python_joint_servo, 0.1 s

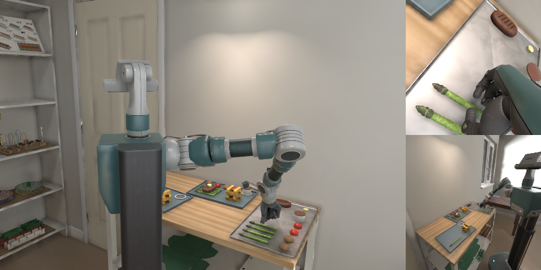R joints 64 122 -111 114 51 -26 65, 187 -554 24, -11 15 -98, 70 -69 -18, 8, tips 18 30 106, 18 64 107, 6 43 74, -10 40 66, -21 39 60. Torso joints 749. Base. Camera -922 28 691, 95 -24 -22, -24 -97 3
arm.servo_j([1.112, 2.133, -1.944, 1.991, 0.889, -0.448, 1.127])
arm.gripper.move(0.008)
arm.move_thumb(0.018, 0.030, 0.106)
arm.move_index(0.018, 0.064, 0.107)
arm.move_middle(0.006, 0.043, 0.074)
arm.move_ring(-0.010, 0.040, 0.066)
arm.move_little(-0.021, 0.039, 0.060)
torso.move(0.749)
base.move(0.000, 0.000, 0.000)

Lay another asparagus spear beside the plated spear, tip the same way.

arm.servo_j([1.116, 2.132, -1.948, 1.992, 0.882, -0.452, 1.133])
arm.gripper.move(0.009)
arm.move_index(0.018, 0.063, 0.107)
arm.move_middle(0.006, 0.043, 0.075)
arm.move_little(-0.021, 0.039, 0.059)
